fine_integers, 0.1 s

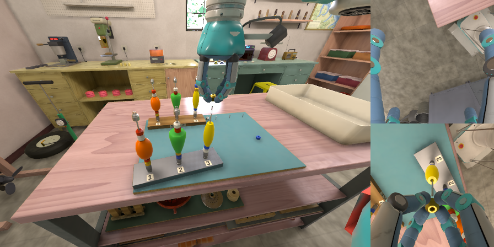R 342 -237 237, -1 0 -100, -1 100 0, 12, tips 0 -12 124, 12 0 124, 0 13 124, -14 0 123. L 476 258 403, 0 0 -100, 0 -100 0, 126, tips 0 73 123, 73 0 123, 0 -73 123, -73 0 123. Base. Head -32 34. Camera 151 -46 340, 70 -43 -57, -52 -85 0
34165,-23735,23693,229,-31334,37,1220,0,-1214,12380,1245,0,12402,0,1346,12435,-1428,0,12327,47577,25803,40350,-31412,-44,54,12610,0,7272,12312,7280,0,12308,0,-7277,12309,-7280,0,12308,0,0,0,-5506,6013

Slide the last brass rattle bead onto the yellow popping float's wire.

34122,-23762,23410,241,-31335,24,0,0,-981,12330,931,0,12310,0,876,12251,-1204,0,12219,47580,25808,40344,-31413,-44,58,12610,0,7273,12312,7280,0,12308,0,-7278,12309,-7280,0,12308,2,-1,-2,-5495,6011
